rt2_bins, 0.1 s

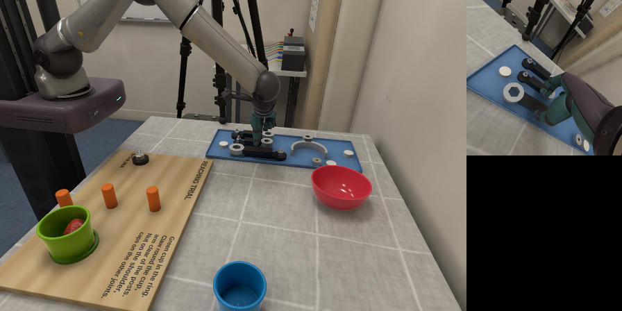R 604 113 72, 0 0 -100, -4 100 0, 40, tips 15 19 124, 24 75 125, 6 74 125, -10 40 66, -21 39 60. Base. Camera 664 -700 498, -14 84 -52, 98 17 1

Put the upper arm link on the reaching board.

0 127 128 122 128 128 128 148 128 128 128 128 128 128 128 128 128 128 128 128 128 128 128 128 128 128
